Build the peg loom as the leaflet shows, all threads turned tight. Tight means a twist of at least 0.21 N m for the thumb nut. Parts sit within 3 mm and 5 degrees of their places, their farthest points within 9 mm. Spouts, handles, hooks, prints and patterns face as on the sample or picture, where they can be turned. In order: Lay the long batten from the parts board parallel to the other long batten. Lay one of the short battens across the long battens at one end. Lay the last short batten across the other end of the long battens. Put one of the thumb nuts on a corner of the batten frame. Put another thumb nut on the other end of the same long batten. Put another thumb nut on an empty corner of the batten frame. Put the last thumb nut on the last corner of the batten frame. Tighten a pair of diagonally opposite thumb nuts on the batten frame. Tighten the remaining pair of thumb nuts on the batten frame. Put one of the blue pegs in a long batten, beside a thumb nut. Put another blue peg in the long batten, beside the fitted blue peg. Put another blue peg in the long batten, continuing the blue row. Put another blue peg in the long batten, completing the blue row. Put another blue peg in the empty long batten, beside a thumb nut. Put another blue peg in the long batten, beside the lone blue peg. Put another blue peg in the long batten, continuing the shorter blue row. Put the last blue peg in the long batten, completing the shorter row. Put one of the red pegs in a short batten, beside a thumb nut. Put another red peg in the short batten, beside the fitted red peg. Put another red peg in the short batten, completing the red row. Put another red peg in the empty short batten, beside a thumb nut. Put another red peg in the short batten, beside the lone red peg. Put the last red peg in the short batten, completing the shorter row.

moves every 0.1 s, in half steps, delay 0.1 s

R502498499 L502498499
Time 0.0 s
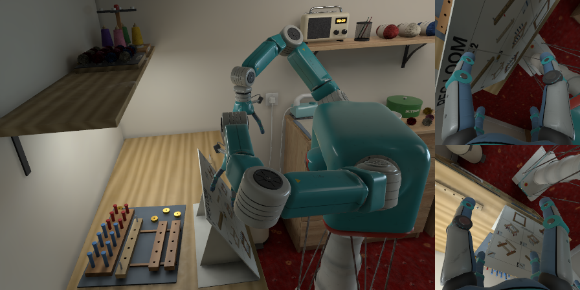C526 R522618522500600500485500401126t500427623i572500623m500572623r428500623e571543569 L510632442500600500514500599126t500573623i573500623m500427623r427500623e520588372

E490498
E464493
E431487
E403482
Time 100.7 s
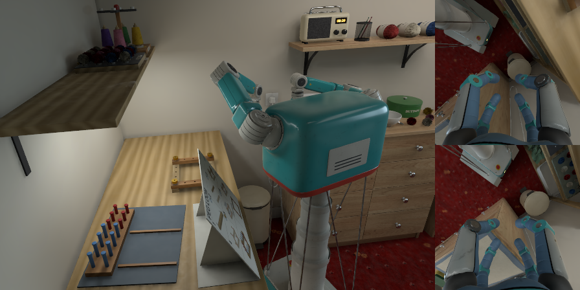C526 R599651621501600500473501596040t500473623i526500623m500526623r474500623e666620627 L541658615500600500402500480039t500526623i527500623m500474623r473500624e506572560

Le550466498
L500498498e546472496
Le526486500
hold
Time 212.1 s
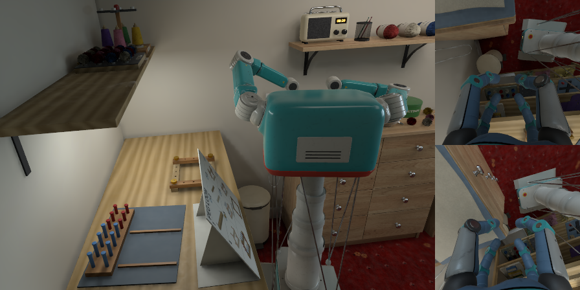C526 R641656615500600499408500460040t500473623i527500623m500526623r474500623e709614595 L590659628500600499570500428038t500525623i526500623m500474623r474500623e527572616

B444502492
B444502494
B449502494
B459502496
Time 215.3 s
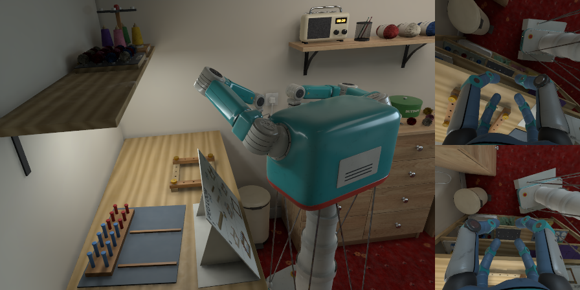C526 R588656591501600499445500417040t500473623i527500623m500526623r474500623e656614612 L539658575500600500597500478038t500525623i526500623m500474623r474500623e491572531

B502500500
B509500501
B520500502
B521500497
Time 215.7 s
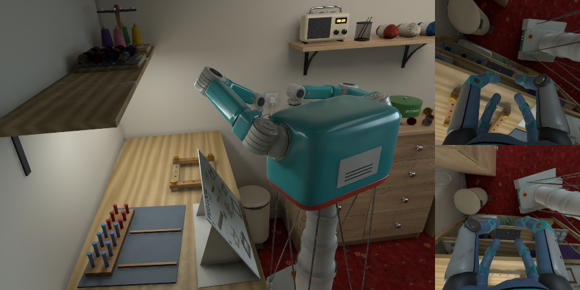C526 R588655591500600499445500416040t500473623i527500623m500526623r474500623e655614613 L538658575499600500598500478038t500525623i526500623m500474623r474500623e491572532

B512499489
hold
hold
hold
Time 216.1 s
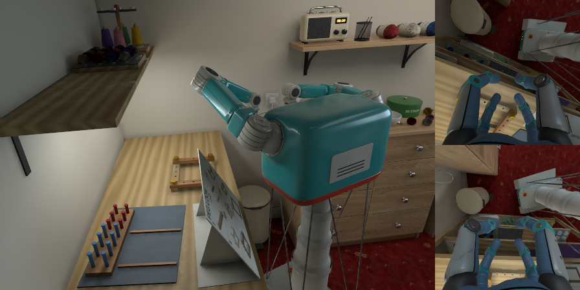C526 R586656597501600499444499417040t500473623i527500623m500526623r474500623e653614617 L536658581500600499597500477038t500525623i526500623m500474623r474500623e488572537

hold
hold
hold
hold
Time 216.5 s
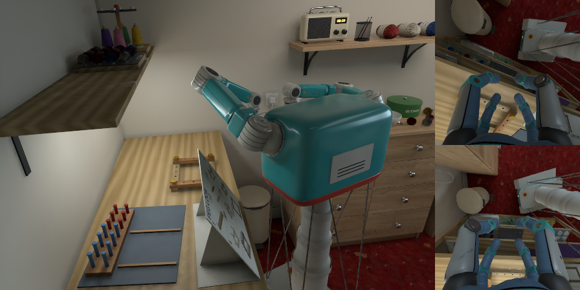C526 R585656597501600499444499417040t500473623i527500623m500526623r474500623e653614618 L535659581500600499597500477038t500525623i526500623m500474623r474500623e488572537

hold
hold
R500498498 L500498498e496510501 B500500500
R501508496e500514500 L503508496e475552502
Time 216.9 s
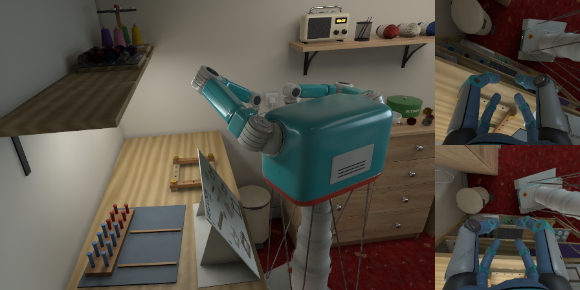C526 R585656597501600499444500417040t500473623i527500623m500526623r474500623e653614618 L535658581500600500597500477038t500525623i526500623m500474623r474500623e488572537

R500522498e500530502 L502522498e459594504
R500528500e500536502 L498530500e459610504
R502518500e500528502 L500518500e469596501
R503504496 Le482566501
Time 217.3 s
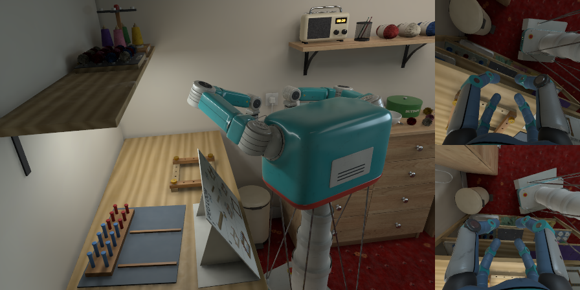C526 R585660597501600499445500417040t500473623i527500623m500526623r474500623e652619618 L535663580500600499597500477038t500525623i526500623m500474623r474500623e481588538

L502496498
hold
hold
hold
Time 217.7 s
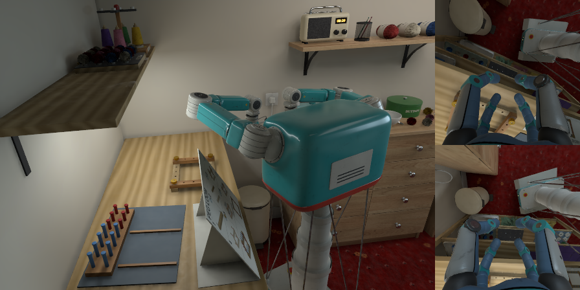C526 R585661597500600499445500417040t500473623i527500623m500526623r474500623e652620618 L535664580500600500597500477038t500525623i526500623m500474623r474500623e479596538

Le496512499
Le494534501
Re500500500 Le492556501
Le494566501
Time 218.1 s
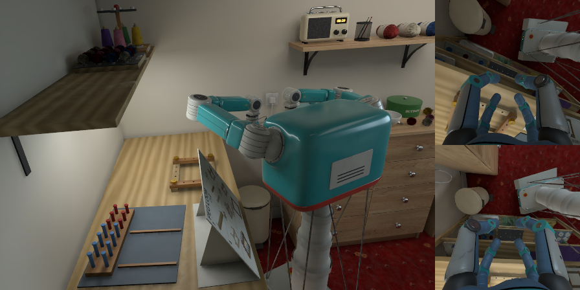C526 R585661597500600499445500417040t500473623i527500623m500526623r474500623e652620618 L536664580500600499597500477038t500525623i526500623m500474623r474500623e478600538

Le496566499
Le502566500
Le504548501
hold
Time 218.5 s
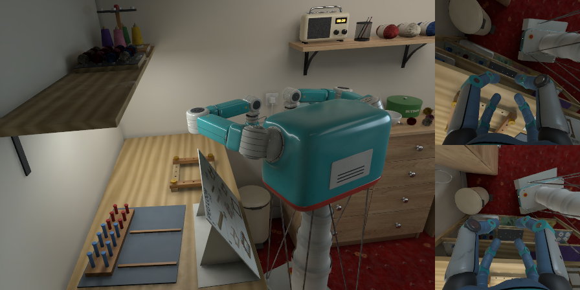C526 R585661597500600499445500417040t500473623i527500623m500526623r474500623e652620618 L535664580500600499597500477038t500525623i526500623m500474623r474500623e478614538

hold
hold
E511499
E534495
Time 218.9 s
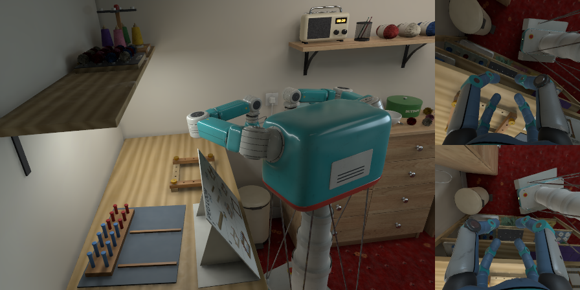C526 R585661597501600499444500417040t500473623i527500623m500526623r474500623e653620618 L536664580500600499597500477038t500525623i526500623m500474623r474500623e478616538

E566490
E598484
E624480
E640477
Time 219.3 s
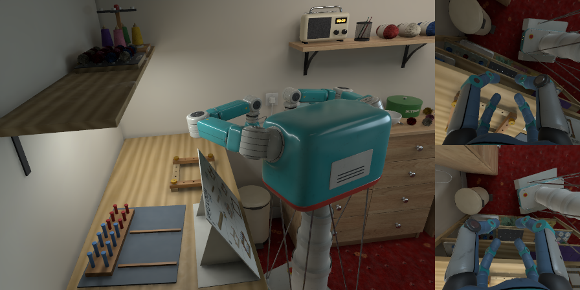C526 R585661597501600499444500417040t500473623i527500623m500526623r474500623e653620618 L536664580500600499597500477038t500525623i526500623m500474623r474500623e478616538

E644477
E635478
E614482
E582487
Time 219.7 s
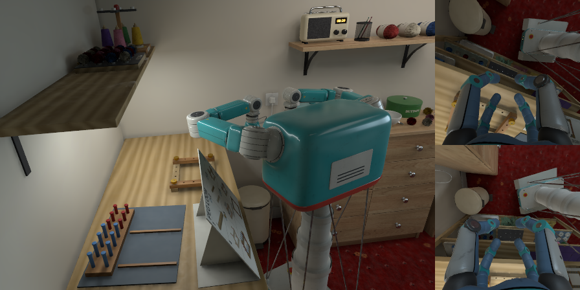C526 R585661597501600499444500417040t500473623i527500623m500526623r474500623e653620618 L536664580500600499597500477038t500525623i526500623m500474623r474500623e478616538

E547492
hold
hold
hold
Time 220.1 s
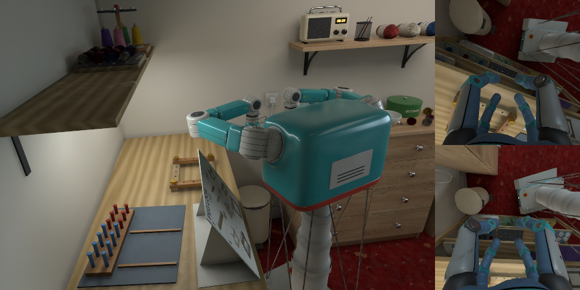C526 R585661597501600499444500417040t500473623i527500623m500526623r474500623e653620618 L536664580500600499597500477038t500525623i526500623m500474623r474500623e478616538

hold
hold
hold
hold
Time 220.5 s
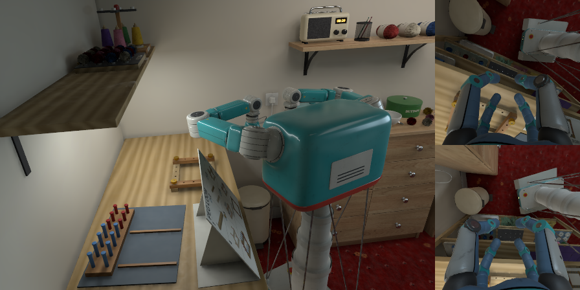C526 R585661597501600499444500417040t500473623i527500623m500526623r474500623e653620618 L536664580500600499597500477038t500525623i526500623m500474623r474500623e478616538

Le498470501
Le496444499
Le500438500
Le502442499
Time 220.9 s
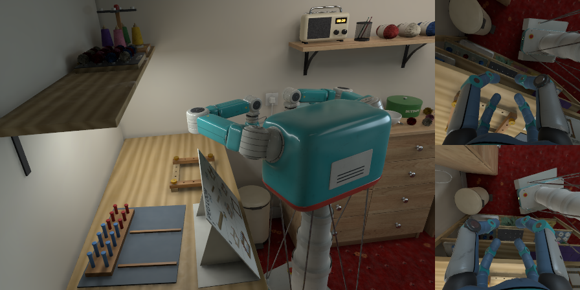C526 R585661597501600499444500417040t500473623i527500623m500526623r474500623e653620618 L536664580499600499597500477038t500525623i526500623m500474623r474500623e478610538

Le506448500
hold
hold
hold
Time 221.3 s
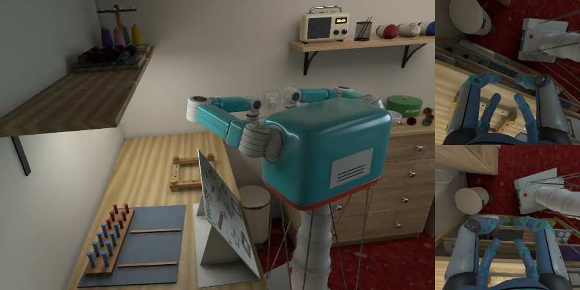C526 R585661597500600499444500417040t500473623i527500623m500526623r474500623e653619618 L536664580499600499597500477038t500525623i526500623m500474623r474500623e478600538

hold
hold
L486498489t500496500i495500500m500505500r504500500
L468498478
